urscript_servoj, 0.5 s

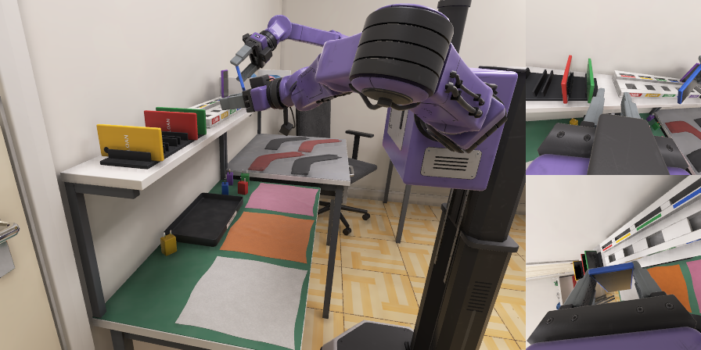R joints 135 56 62 99 112 55 37, 592 -166 1202, 52 59 -62, -6 -70 -72, 64. L joints 126 54 61 135 -142 -62 121, 545 90 1139, 92 -32 -21, -31 -95 11, 32. Torso joints 737. Base. Camera 310 873 1254, 18 -92 -35, -98 -19 2
servoj([2.3643, 0.9790, 1.0892, 1.7216, 1.9572, 0.9592, 0.6375]) # right
rq_move(82) # right
servoj([2.1950, 0.9373, 1.0663, 2.3524, -2.4858, -1.0862, 2.1058]) # left
rq_move(168) # left
set_torso([0.737])
set_base([0.000, 0.000, 0.0000])

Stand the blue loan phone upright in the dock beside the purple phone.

servoj([2.5007, 0.9069, 0.9617, 1.6846, 1.6635, 1.0237, 0.5818]) # right
rq_move(109) # right
servoj([2.0956, 0.7587, 1.0498, 2.2595, -2.3876, -1.5438, 2.3356]) # left
set_base([0.000, 0.000, 0.0003])
